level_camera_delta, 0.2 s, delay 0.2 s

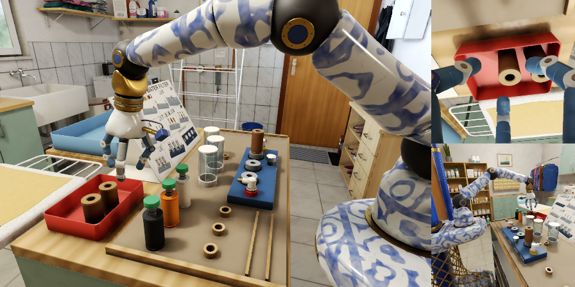R -211 282 536, -17 98 2, -78 -12 -62, 58, tips 0 -36 146, 32 18 147, -32 19 147. Base. Camera 422, 1 37 93, 100 -2 0

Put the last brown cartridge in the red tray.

R581486564502493498499t500500500i499500500m500500500 B500500500
